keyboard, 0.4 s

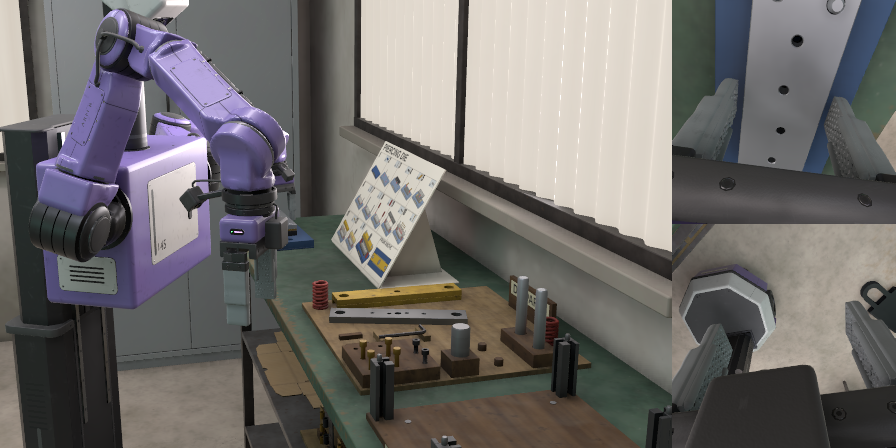R -111 382 1079, 0 100 0, -25 0 -97, 94. L -160 569 2291, 5 100 2, -95 5 -31, 70. Base. Camera 1404, 0 25 97, 100 0 0

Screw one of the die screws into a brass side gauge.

L> r10 s1
